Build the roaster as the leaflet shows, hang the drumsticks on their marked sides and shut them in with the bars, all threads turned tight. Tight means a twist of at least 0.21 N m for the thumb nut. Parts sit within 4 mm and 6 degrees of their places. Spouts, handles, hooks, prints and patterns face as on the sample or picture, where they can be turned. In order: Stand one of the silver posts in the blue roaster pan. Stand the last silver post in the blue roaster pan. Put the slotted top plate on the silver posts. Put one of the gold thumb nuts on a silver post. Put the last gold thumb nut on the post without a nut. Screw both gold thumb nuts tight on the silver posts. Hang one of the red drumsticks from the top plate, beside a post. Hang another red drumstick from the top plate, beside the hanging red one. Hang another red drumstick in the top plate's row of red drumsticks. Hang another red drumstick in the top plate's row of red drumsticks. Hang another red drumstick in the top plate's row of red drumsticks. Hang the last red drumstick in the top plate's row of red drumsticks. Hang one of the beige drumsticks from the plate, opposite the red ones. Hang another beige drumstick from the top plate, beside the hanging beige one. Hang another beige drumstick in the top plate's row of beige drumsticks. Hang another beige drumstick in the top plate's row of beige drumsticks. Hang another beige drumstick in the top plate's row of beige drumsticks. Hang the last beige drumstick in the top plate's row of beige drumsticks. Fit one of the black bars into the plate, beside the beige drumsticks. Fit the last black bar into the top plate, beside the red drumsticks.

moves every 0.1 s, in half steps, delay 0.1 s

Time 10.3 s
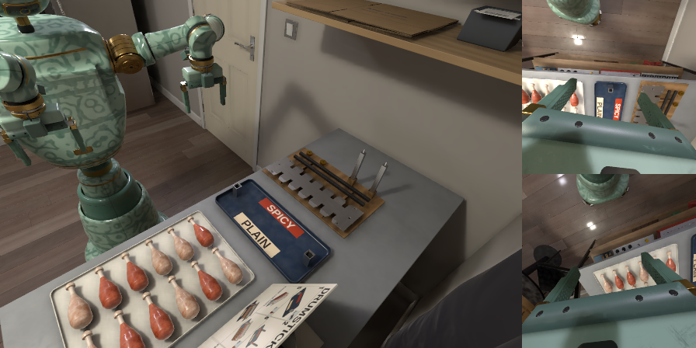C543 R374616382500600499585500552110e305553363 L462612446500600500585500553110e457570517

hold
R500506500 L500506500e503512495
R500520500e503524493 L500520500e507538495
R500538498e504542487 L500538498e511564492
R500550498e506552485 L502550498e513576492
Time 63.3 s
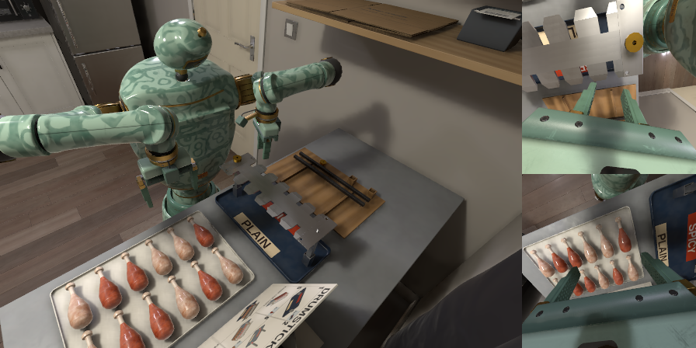C543 R449633367500600500583500556110e378580352 L516638422500600500469500595045e564588479

L593524539
L585532554
L578536563
L577540569
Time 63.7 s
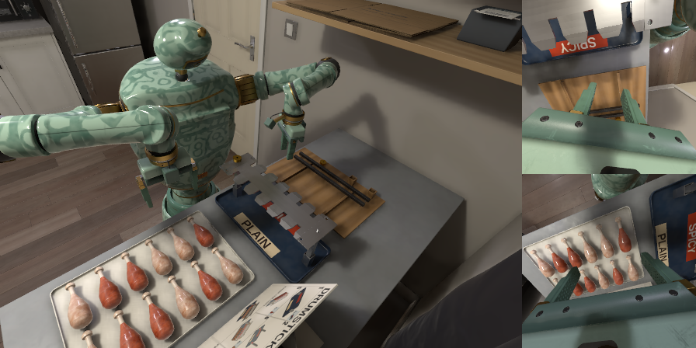C543 R449633367500600500583500556110e378580352 L535643431500600500469500595045e567596498

L577542569
L577540569
L577540567
L575540570
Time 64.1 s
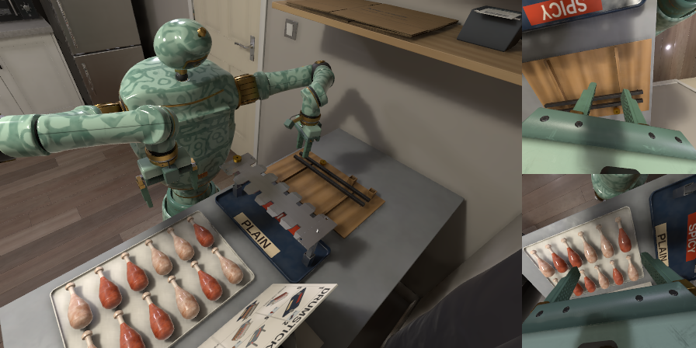C543 R449633367500600500583500556110e378580352 L551652446499600500469500595045e564607518

L577540569
L577540569
L577540567
L575542566
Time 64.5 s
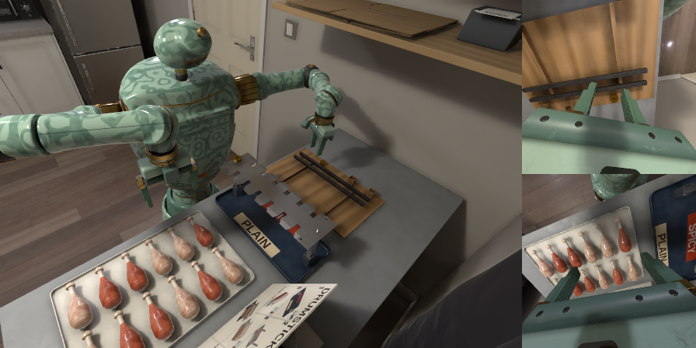C543 R449633367500600500583500556110e378580352 L567661460499600500469499595045e557616532

L563550557e472530532
L549554543e481524523
L528548524e488516514
L512536510
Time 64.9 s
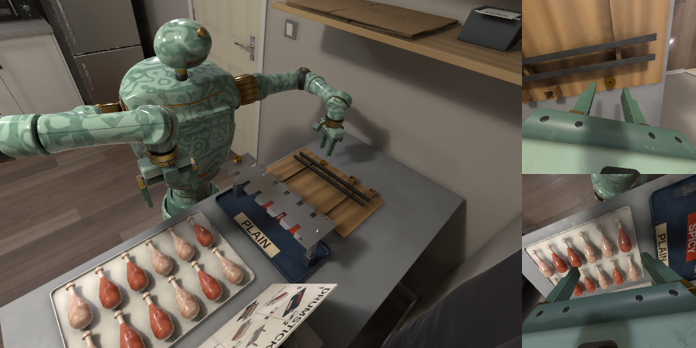C543 R449633367500600500583500556110e378580353 L580672471499600501469499595045e553621537

L503520504
hold
hold
hold
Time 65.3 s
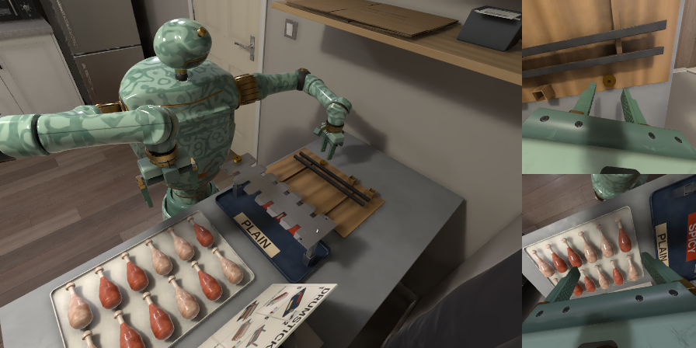C543 R449633367500600500583500556110e378580352 L580675471500600501469499595045e553621537

L498504500
L498514500
L498528500
L498536498
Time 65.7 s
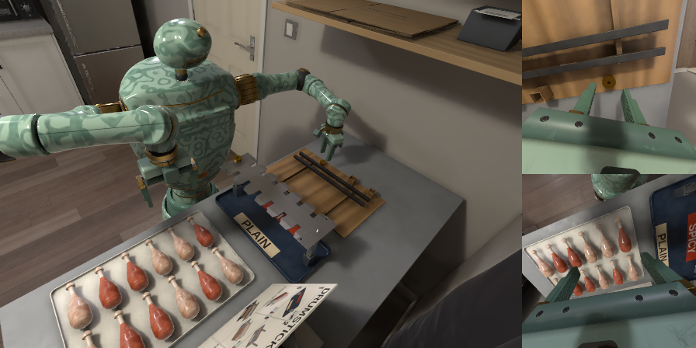C543 R449633367500600500583500556110e378580353 L580679471500600501469499595045e553621537

L498538498
L500536500
L500526500
L498514500
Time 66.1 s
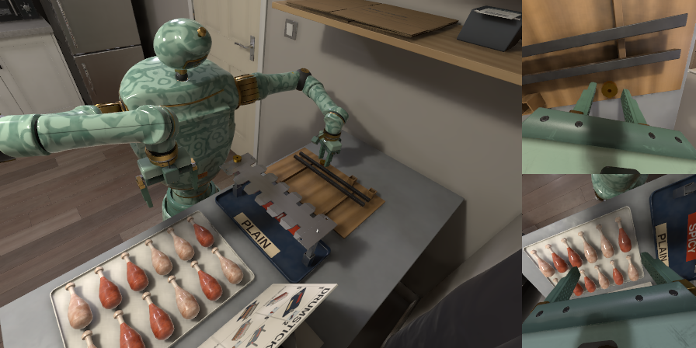C543 R449633367500600500583500556110e378580352 L580686471500600501469499595045e553621537

L498506500
hold
hold
hold
R498498500500500500460 L500498502500498500460
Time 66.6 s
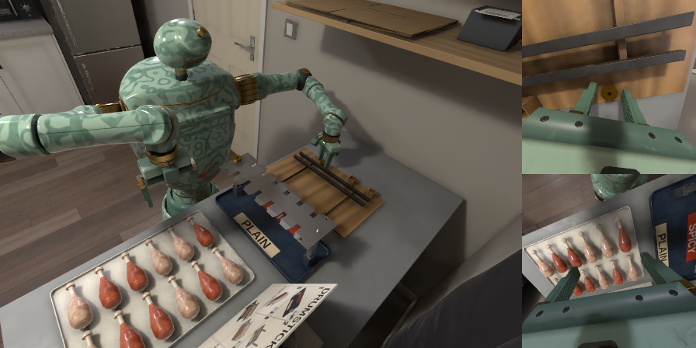C543 R449633367500600500583500556110e378580352 L580687471500600501469499595045e553621537

R498498500500500500460 L500498502500498500460
R500500502500500500460 L500500500500500498462
R500500502500500500467
hold
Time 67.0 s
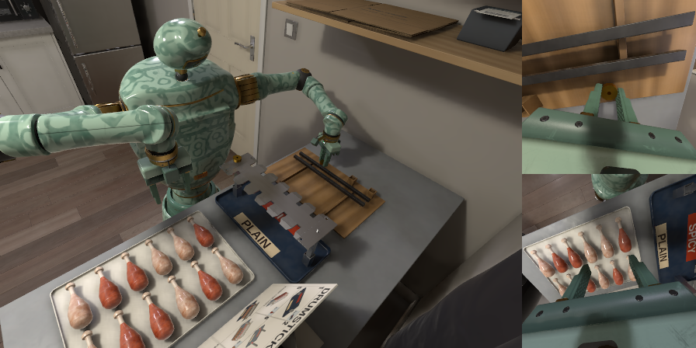C543 R449633367500600500583500556045e379580353 L580687471501600501469499595026e553621537

hold
R503498506 L500492500
R511498517500496500500 L500482500
R526496537500490500500 L499462496500496502500
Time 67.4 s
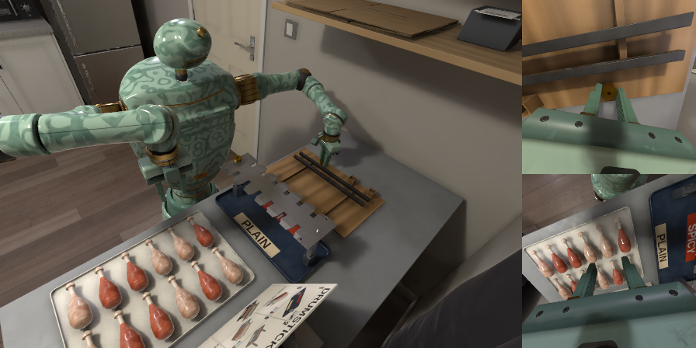C543 R450633368500600500582500557045e380579352 L580685471501600501469499595026e553621537

R542494563500486500500 L499444490500488502500
R552492579500482500500 L498438474500468500500
R559492586500480498500 L493446455500440500500
R562492590502480498500 L491454437500418500500
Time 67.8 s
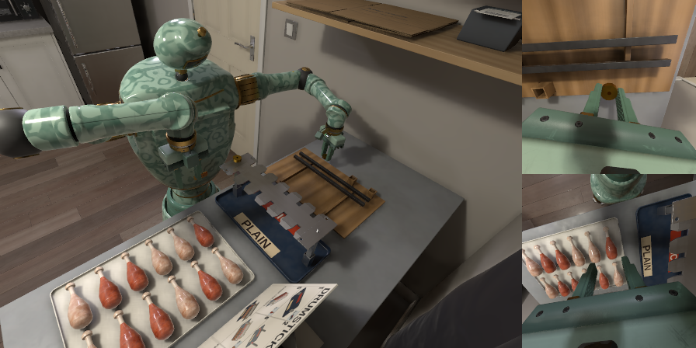C543 R462632386500600499573501568045e395576354 L579672464500600501440499580026e556618533

R562492592502480500500 L491460425500406500500
R562492592502478500500e597478538 L488464421498402500500
R562492592502478500500e594482545 L488464423498400500500
R562490592502480498500 L489464425498400500500
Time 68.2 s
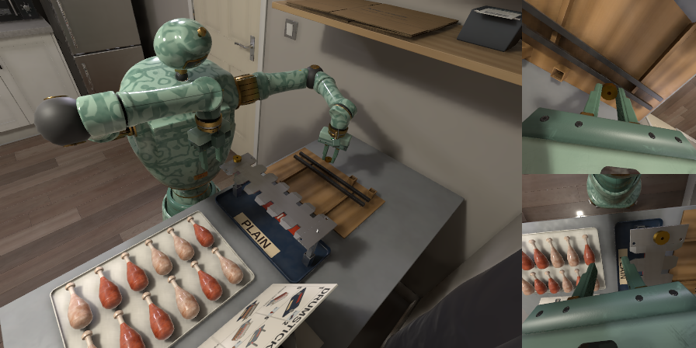C543 R474630402499600500563501577045e416572361 L577665449500600501405500530026e563610519

R562492590502480498500 L488464423500400500500e524464430
R555498581502480498500 L488464421500400500500e517462427
R542510566500480498500 L488464423498402500500
R529518544500482498500 L488464423498400498500
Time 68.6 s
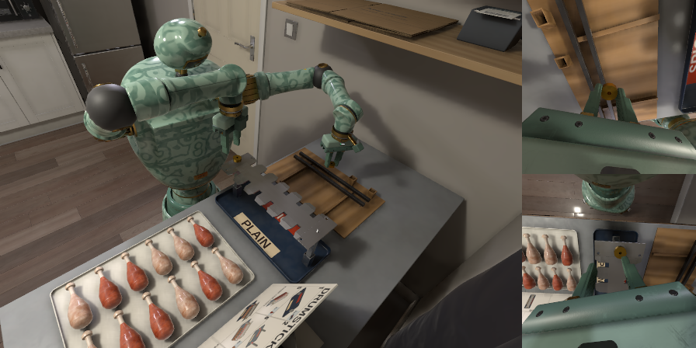C543 R487631420500600499550501587045e432571371 L575657431500600501413500451026e567603504

R515520520502488500500 L488462421500400498500
R503516506502494500500 L488464421500400500500
L488464423498400500500
L489464425498400500500
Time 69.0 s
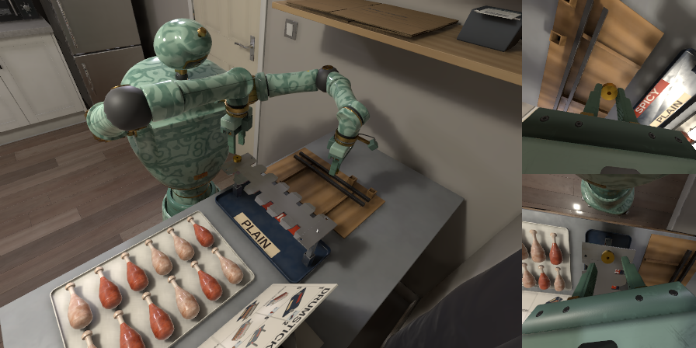C543 R488634421500600500546500589045e435573373 L573650416500600501461501408026e568599487

L489464425500400498500
L488464423500400498500
L488464421500400500500
L488466423498402500500
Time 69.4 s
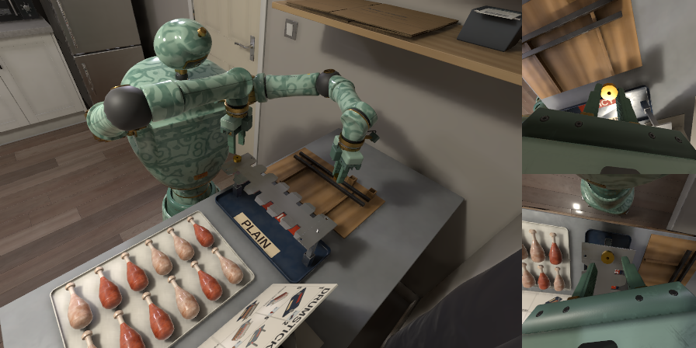C543 R488634422500600500546500589045e435572373 L570642397500600501541501409026e565596470

L487466425498402498500
L483468424500402498500
L477474425500402500500
L468482424498400500500
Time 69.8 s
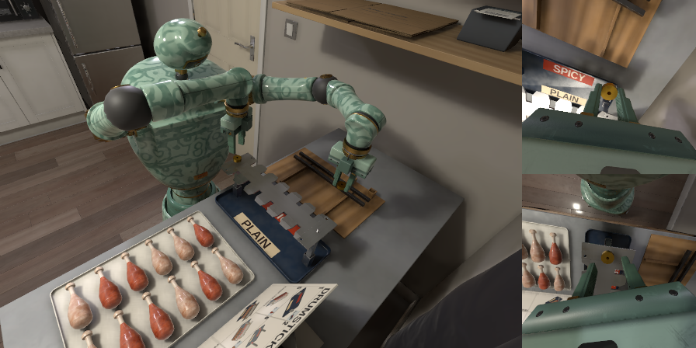C543 R488633422500600500546500589045e435572373 L567636383501600501587500451026e557594452

L463488427498400498500
L459490429500404498500
L459492429500406500500
L465494441498420500500
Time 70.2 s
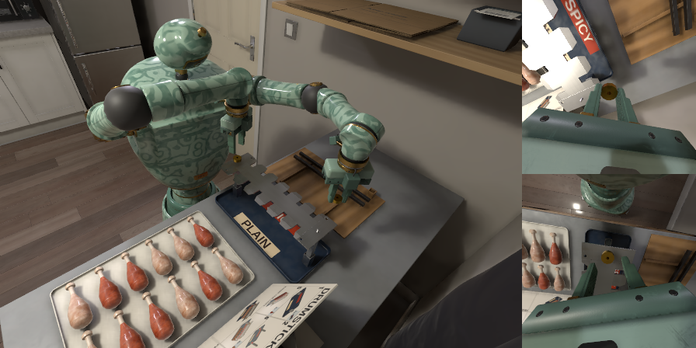C543 R488633422500600500546500589045e435572373 L559634367501600501598498521026e544594436

L475496457498444498500
L489496477498468498500
L495496493500486500500
hold
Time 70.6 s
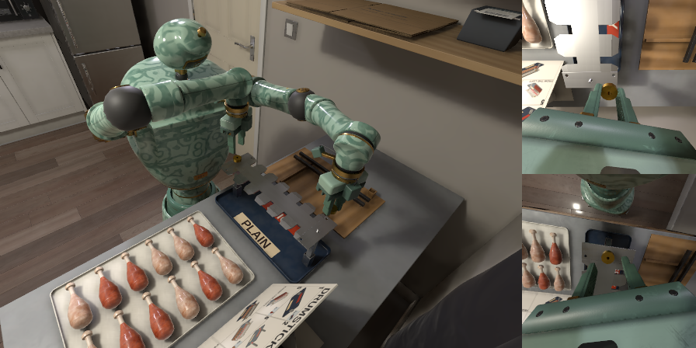C543 R488633422500600500546500589045e435572373 L555634361501600501588498548026e536595429

hold
hold
R502498502 B500499500
R505498507 B501497500
R510500513 B501493499
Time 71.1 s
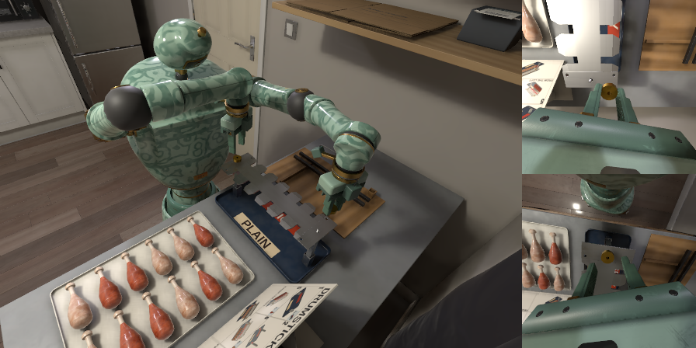C543 R488633422500600500546500589045e436572373 L555634361502600501588498548026e536595428

R515500516500498500500 B502490499
R515498518 B502488499
R517498520 B502487498
R517500520 B502487498
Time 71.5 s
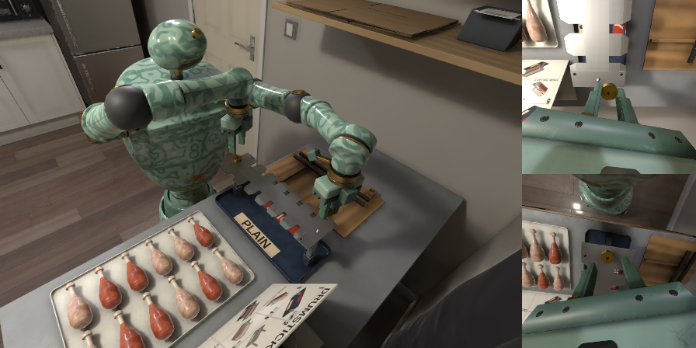C543 R488633422500600500546500589045e435573373 L551634357502600501588498547026e532595424

R515500518 B502489499
R512500512 B502492499
hold
R503498504
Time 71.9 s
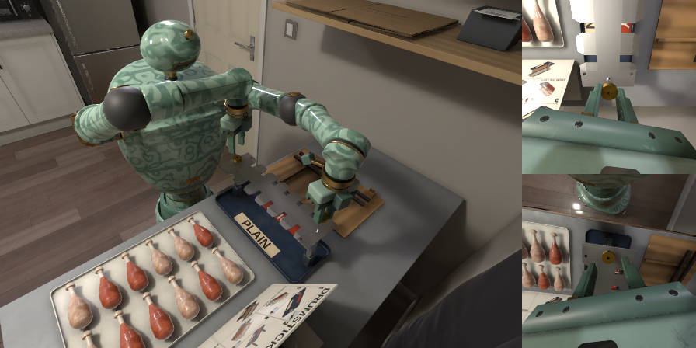C543 R488634421500600500546500589045e435573373 L548634354502600501588498547026e529595421

hold
hold
R498500500
hold
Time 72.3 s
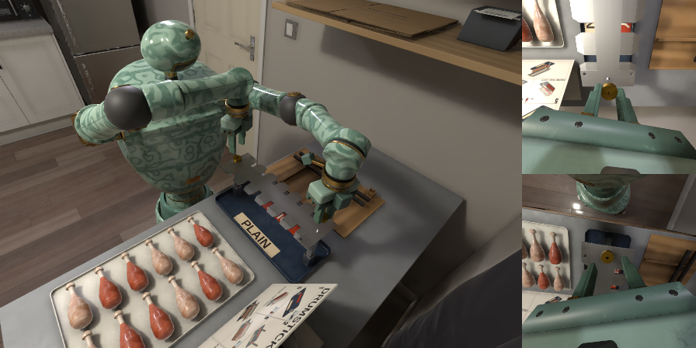C543 R488633421500600500546500589045e435573373 L548634354502600501588498547026e529595422

hold
hold
R498506500 L498504500
R500516498 L498512500
R499530496498500498500 L498522498
